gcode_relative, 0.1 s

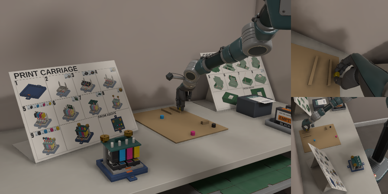R 500 -624 23, 1 -1 -100, 59 -81 1, 9, tips 15 33 125, 24 58 126, 7 57 126, -10 40 65, -22 39 59. Base. Camera 53 692 445, 42 -87 -26, -90 -44 1

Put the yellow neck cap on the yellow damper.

G91 G1 X0.1 Y1.0 Z3.4 A0.0 B0.0 C0.0 S0.0
M100 (little) 0.1 0.3 -1.4
